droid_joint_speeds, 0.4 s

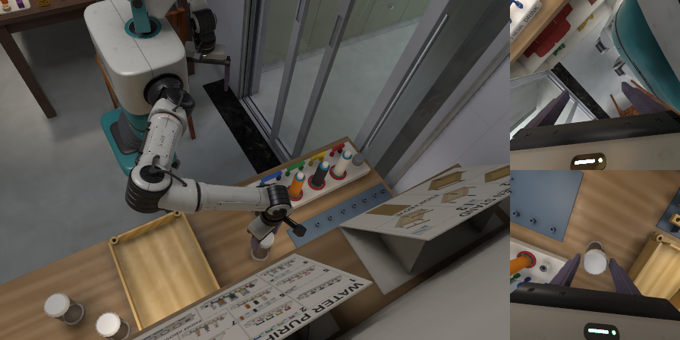R joints 62 129 -82 110 -78 71 -124, 152 -608 143, 0 0 -100, -97 -24 0, 70. L joints 145 -2 -112 118 -41 53 -31, 242 -39 228, 0 0 -100, -84 54 -1, 128. Torso joints 381. Base. Camera -149 -884 1164, 33 41 -85, 86 -50 9

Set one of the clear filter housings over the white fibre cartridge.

[-0.01, 0.01, 0.04, 0.00, 0.02, 0.03, 0.01, 0.64, 0.00, 0.00, 0.00, 0.00, 0.00, 0.00, 0.00, 0.00, 0.000, 0.000, 0.000, 0.000]
